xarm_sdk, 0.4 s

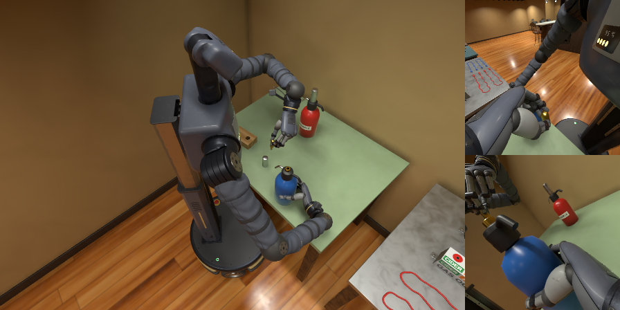R 317 -70 861, -87 47 -17, 46 88 8, 96, tips 16 -6 124, 21 110 123, 4 99 126, -12 98 122, -27 97 106. L 270 29 1074, -51 -7 -86, -13 99 0, 11, tips 15 -35 124, 23 -61 125, 6 -59 125, -10 -42 56, -22 -42 51. Base. Camera 140 -681 1933, -4 61 -79, 99 -5 -9
right.set_servo_cartesian([317.0, -70.0, 860.5, 154.5, -79.2, 177.5])
right.set_gripper_position(846)
right.move_thumb(15.8, -6.1, 123.8)
right.move_index(21.3, 109.8, 122.6)
right.move_middle(3.9, 99.1, 125.6)
right.move_ring(-12.3, 97.7, 122.0)
right.move_little(-27.4, 96.9, 106.2)
left.set_servo_cartesian([270.3, 29.3, 1073.7, -179.9, -30.9, -172.6])
left.set_gripper_position(96)
left.move_thumb(15.1, -34.5, 124.4)
left.move_index(23.4, -61.4, 125.1)
left.move_middle(5.8, -59.4, 125.1)
left.move_ring(-10.5, -42.0, 56.1)
left.move_little(-22.0, -41.9, 51.0)
base.move(0.0, 0.0, 0.0)

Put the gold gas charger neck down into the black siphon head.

right.set_servo_cartesian([316.2, -70.1, 860.5, 154.3, -79.0, 177.7])
right.set_gripper_position(716)
right.move_thumb(14.2, 21.8, 124.6)
right.move_index(21.2, 99.0, 126.4)
right.move_middle(4.0, 87.5, 125.7)
right.move_ring(-12.1, 91.4, 122.7)
right.move_little(-27.7, 97.9, 106.0)
left.set_servo_cartesian([311.0, -52.4, 1077.1, -179.6, -30.8, -165.5])
left.set_gripper_position(0)
left.move_thumb(15.5, -46.3, 120.5)
left.move_index(22.4, -55.8, 123.3)
left.move_middle(5.7, -53.5, 122.3)
left.move_ring(-10.5, -41.8, 56.4)
left.move_little(-21.5, -42.0, 50.9)
base.move(-0.3, 0.0, 0.0)
